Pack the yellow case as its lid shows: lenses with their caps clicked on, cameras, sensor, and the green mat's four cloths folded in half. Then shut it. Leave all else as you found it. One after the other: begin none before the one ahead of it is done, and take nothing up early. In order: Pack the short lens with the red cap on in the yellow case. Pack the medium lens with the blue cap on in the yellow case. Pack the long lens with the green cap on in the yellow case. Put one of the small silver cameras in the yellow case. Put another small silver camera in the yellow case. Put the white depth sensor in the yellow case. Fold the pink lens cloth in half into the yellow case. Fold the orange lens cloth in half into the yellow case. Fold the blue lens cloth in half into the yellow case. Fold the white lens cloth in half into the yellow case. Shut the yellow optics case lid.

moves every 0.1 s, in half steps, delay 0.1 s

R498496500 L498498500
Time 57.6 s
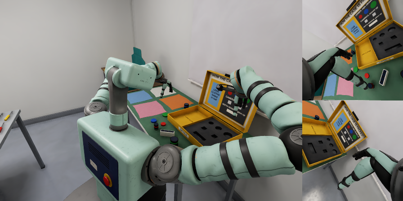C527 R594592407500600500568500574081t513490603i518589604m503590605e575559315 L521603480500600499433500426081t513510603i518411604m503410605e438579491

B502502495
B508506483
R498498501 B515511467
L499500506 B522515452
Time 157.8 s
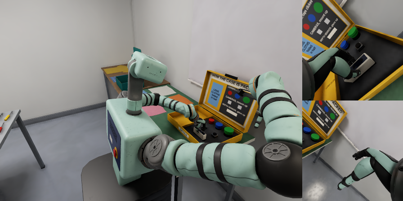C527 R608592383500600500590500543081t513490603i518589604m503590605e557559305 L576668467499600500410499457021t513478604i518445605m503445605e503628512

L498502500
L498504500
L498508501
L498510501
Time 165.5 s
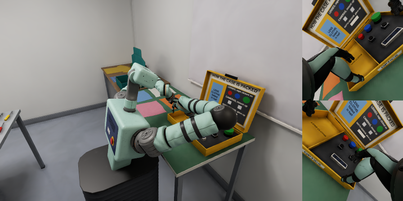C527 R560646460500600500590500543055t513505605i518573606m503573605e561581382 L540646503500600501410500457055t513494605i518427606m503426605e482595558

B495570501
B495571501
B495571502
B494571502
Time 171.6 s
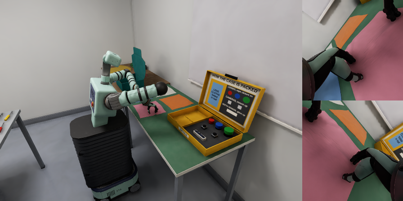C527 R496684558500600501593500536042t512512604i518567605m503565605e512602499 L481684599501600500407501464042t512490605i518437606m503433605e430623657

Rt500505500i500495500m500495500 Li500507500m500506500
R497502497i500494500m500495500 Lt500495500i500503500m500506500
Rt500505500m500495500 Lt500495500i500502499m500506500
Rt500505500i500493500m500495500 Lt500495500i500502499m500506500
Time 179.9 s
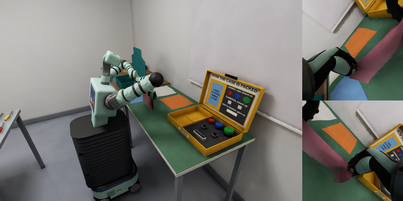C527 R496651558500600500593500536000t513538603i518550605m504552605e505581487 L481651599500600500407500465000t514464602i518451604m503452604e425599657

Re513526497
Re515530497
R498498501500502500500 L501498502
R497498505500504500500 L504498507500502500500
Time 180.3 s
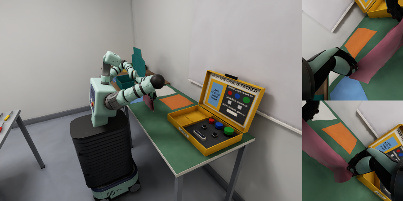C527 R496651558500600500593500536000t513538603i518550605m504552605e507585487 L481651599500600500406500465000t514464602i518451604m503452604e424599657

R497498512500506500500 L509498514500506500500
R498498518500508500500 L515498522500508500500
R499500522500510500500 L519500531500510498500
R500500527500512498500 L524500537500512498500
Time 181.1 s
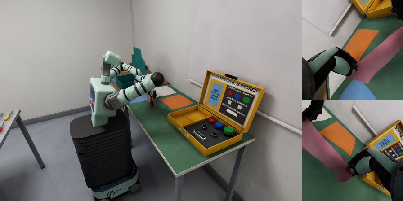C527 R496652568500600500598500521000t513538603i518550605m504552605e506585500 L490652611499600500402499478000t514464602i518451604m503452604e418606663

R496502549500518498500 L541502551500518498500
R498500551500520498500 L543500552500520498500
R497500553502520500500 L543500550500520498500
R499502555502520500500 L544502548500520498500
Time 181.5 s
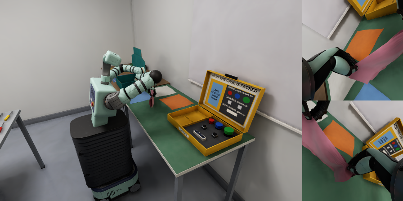C527 R496653579500600499600500507000t513538603i518550605m504552605e503586514 L499653623500600500400500493000t514464602i518451604m503452604e415611665

R499502555502520499500 L544502546502520499500
R499502555502520499500 L542500545502520499500
R499502555500518500500 L541500543500520498500
R499500553500518500500 L540500539500520498500
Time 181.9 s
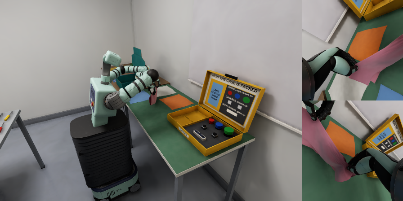C527 R496654592500600500600500491000t513538603i518550605m504551605e498588528 L509654634500600500400500508000t514464602i518451604m503452604e418615664

R500500551502516499500 L537500536502518499500
R499500547502516499500 L531500532502516499500
R500500543502514499500 L528500527502514499500
R501500539502512499500 L525500523502512500500
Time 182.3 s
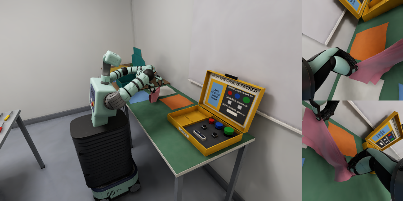C527 R496655606500600499597500476000t513538603i518550605m504551605e488592542 L518655643500600500403500524000t514464602i518452604m503452604e425619660

R503500532502510500500 L522498518500510500500
R502498525500508500500 L517496514500508498500
R500498516500506498500 L512498509502504499500
R498498508 L505498505502502499500
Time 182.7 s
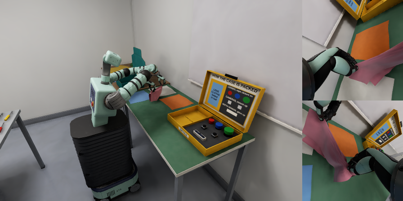C527 R497656613500600499595500469000t513538603i518550605m504551605e483595548 L523656647500600499405500531000t514464602i518452604m503452604e429620658

R500498502 L502496500
R500496498
L499496498
hold
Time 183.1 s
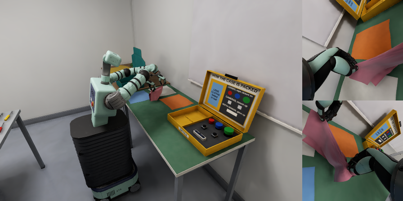C527 R497656614500600500595500469000t513538603i518550605m504551605e482595549 L524656648500600500405500531000t514464602i518452604m503452604e430621657

hold
hold
L499496496
hold
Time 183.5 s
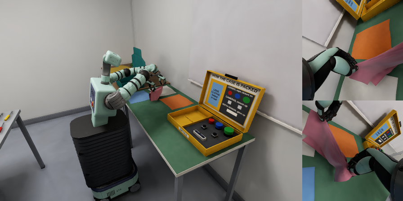C527 R497656614500600500595500469000t513538603i518550605m504551605e482595549 L524656648500600500405500531000t514464602i518452604m503452604e429621657

L499494496
hold
hold
hold
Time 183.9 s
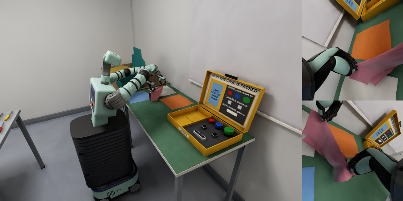C527 R497656614500600500595500469000t513538603i518550605m504551605e482595549 L524656648500600500405500531000t514464602i518452604m503452604e430620657

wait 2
Re509518498
Re515530499
R499498496e516538500
Re515538499
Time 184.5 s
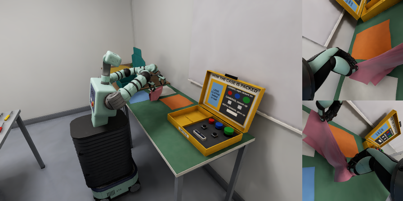C527 R497656614500600500595500469000t513538603i518550605m504551605e484598548 L524656648500600500405500531000t514464602i518452604m503452604e430621657

Re513538499
hold
hold
hold
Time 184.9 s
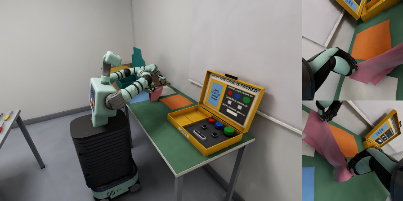C527 R497656614500600500595500469000t513538603i518550605m504551605e487604548 L524656648500600500405500531000t514464602i518452604m503452604e430621658

hold
B502497494
B505490481
B508482466
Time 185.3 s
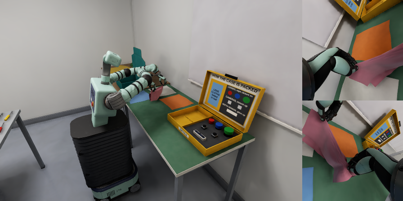C527 R500655611501600499594499466000t513538603i518550605m504551605e489604544 L528655644501600500406501534000t514464602i518452604m503452604e435621655

L505498489 B512475452
B515469441
B516465434
B516463431
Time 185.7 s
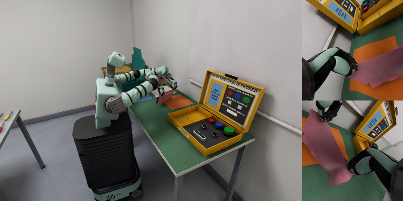C527 R520656585500600500588500453000t513538603i518550605m504551605e498604526 L553656614500600500412500547000t514464602i518452604m503452604e457621642

B516463431
L494494499500500500500 B515466436
B513470444
B511476455
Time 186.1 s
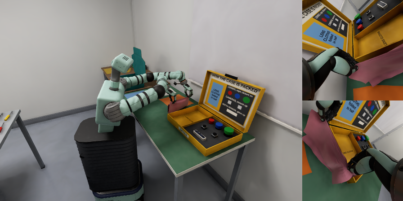C527 R541656546500600500577500436000t513538603i518550605m504551605e507604493 L578656568500600500423500564000t514464602i518452604m503452604e490621615

B508484469
R495496503 B504492484
hold
hold
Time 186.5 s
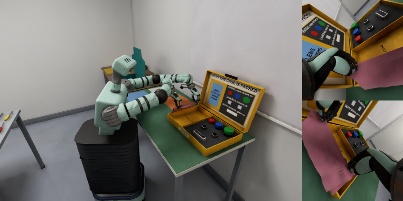C527 R547656530500600500572500430000t513538603i518550605m504551605e509604476 L586656548500600500428500570000t514464602i518452604m503452604e505621599

hold
hold
hold
hold
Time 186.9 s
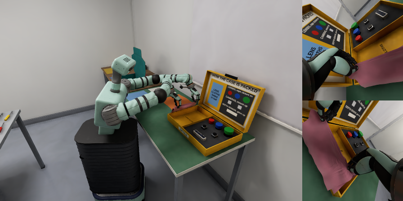C527 R547656531500600499572500430000t513538603i518550605m504551605e509604476 L586656549500600500428500569000t514464602i518452604m503452604e505621599

hold
hold
hold
hold
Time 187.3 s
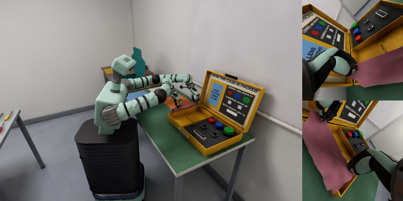C527 R546656531500600499572499431000t513538603i518550605m504551605e509604476 L585656550500600500428500569000t514464602i518452604m503452604e505621599

R499498494 L499498496
R500502492 L499500494
R500506490e501500496 L500504490
R501508486e502496492 L502508484
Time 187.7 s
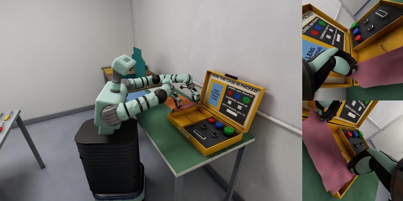C527 R547657530500600500572500430000t513538603i518550605m504551605e509604475 L586656549500600500428500569000t514464602i518452604m503452604e505621599

R503512480e505500487 L505514481
R506518477500502500500e507508487 L508518477500502500500
R508520475e505504487 L509518473
R509520473e506502485 L507518473
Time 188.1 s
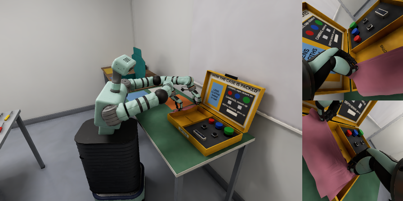C527 R549661525500600499571499430000t513538603i518550605m504551605e510603472 L588661544500600500429500570000t514464602i518452604m503452604e507623594

R507518473502502500500e506500483 L507520473
R507520473e506502483 L509520473500502498500
R509520473 L509520473
R508520475 L508520475
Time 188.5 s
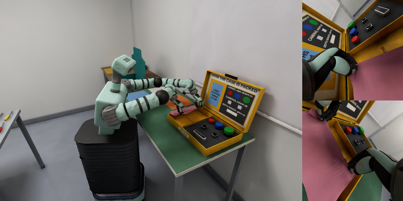C527 R551666520500600500571500429000t513538603i518550605m504551605e512603468 L590666538500600500429500571000t514464602i518452604m503452604e510626589

R508522475 L508520475
R508522475 L506520475
R508520475 L506520475
R508522475 L508522475
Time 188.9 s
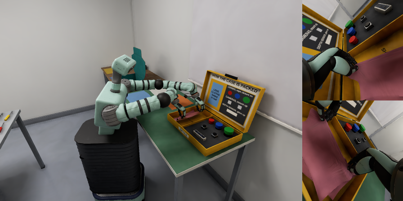C527 R553672515500600500571500429000t513538603i518550605m504551605e513606464 L593672533500600500429500571000t514464602i518452604m503452604e511628583

R506524475 L508522475
R506524477 L506522477
R507522479 L505522481
R507522481 L504522483
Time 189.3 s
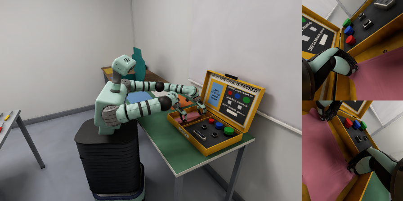C527 R555677511500600500571500429000t513538603i518550605m504551605e514609461 L595677529500600500429500571000t514464602i518452604m503452604e512630578

R504520484 L503518486
R501514488 L501514488
R500508492e500504502 L498508491
R499504496e499498506 L497502495
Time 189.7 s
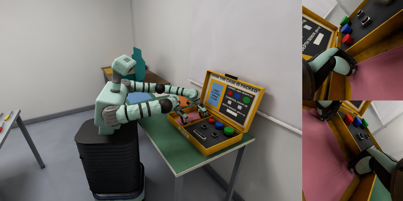C527 R557682508500600500571500429000t513538603i518550605m504551605e515612459 L596682526500600500429500571000t514464602i518452604m503452604e513633572

L496498499
L496498499
hold
hold
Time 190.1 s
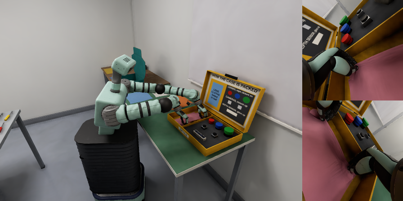C527 R557682508500600500571500429000t513538603i518550605m504551605e515611459 L596682526500600500429500571000t514464602i518452604m503452604e513633571

R496496499t501506498 L493494502
R495494503t500500499i500497499m500501500 L493492504t499502500i500499500m500499500
R494492507t500490501i500504500m500505500 L492490506t499510502i500494501m500493501
R494490507t500483501i500508500m500507500 L492488508t499515503i500490502m500490501
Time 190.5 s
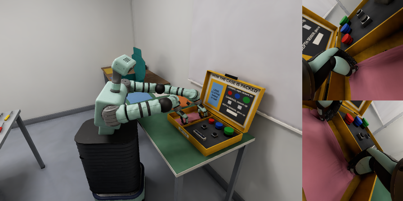C527 R556681509500600500571500429003t513536603i518550605m504553605e515611460 L596681527500600500429500571004t513467602i518450604m503450605e513633573

R495486505t500484502i500509501m500506501 L492484506t499513502
R495480505t500490501 L492480506
R495474505i500502500 L493474504m500498500
R495466505 L493466504
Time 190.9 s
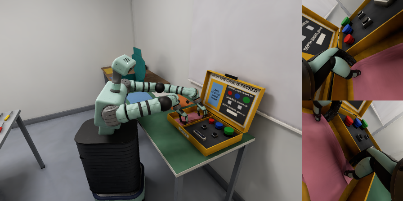C527 R555679510500600500571500429025t513521605i518559606m504558605e514609460 L595679528500600500429500571024t512479604i518442606m503442605e513632575

R495454505 L490454506
R492446506 L492444508
R491438510 L489436510
R493432513 L489432512
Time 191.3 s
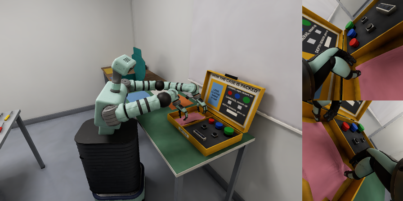C527 R555669512500600500571500429026t513520605i518559605m504558606e513603461 L594669530500600500429500571025t512479604i518442606m503441605e512628578

R493434513 L489434512
R491440510 L491440510e502466500
R492452508 L492452508
R495464505 L492462506
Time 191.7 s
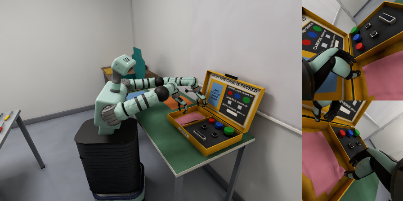C527 R553656515500600500571500429026t513520605i518559605m504558606e510594463 L593656533500600500429500571025t512480604i518442606m503441605e512621582

R497480503 L495480503
hold
hold
L496496499
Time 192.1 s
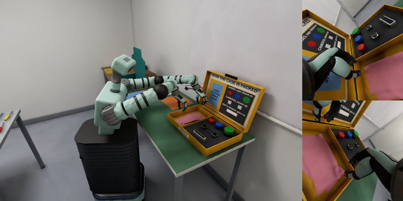C527 R553652516500600500571500429026t513520605i518559605m504558606e509592464 L593653534500600500429500571025t512480604i518442606m503441605e512619583

hold
R497496497
hold
L495498497
hold
L496496499
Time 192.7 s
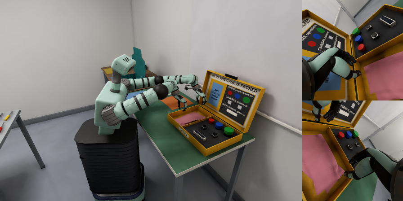C527 R553652515500600500571500429026t513520605i518559605m504558606e509592464 L592653534500600500429500571025t512480604i518442606m503441605e512619583

hold
hold
R497500497t500507500i500496500m500494500 L496498499t500495500i500506500m500505500
R497504497 L496502499
R498508500i500496500m500494499 L496508501t500495500i500507500m500505500
